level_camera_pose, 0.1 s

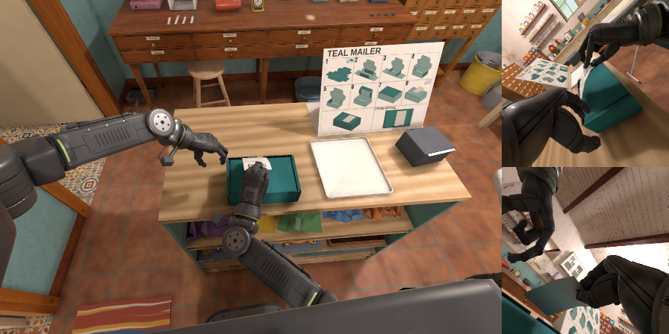R 18 532 365, 29 38 88, 5 -92 38, 0, tips 12 33 104, 19 42 106, 5 43 105, -8 35 51, -18 34 46. L -111 563 408, 9 100 2, -97 9 -24, 39, tips 12 -13 104, 20 -65 105, 6 -65 105, -8 -34 55, -17 -33 50. Base. Head -8 55. Camera 1510, 0 82 57, 100 0 0
R504633341529538588505408538000t500500500i500500500m500500500r500500500l500500500 L472641352509600502403509476039t500500500i500500500m500500500r500500500l500500500 B500500500 E500500

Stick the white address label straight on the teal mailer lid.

R504636342531536588501407537000t500505498i501502500m500498499
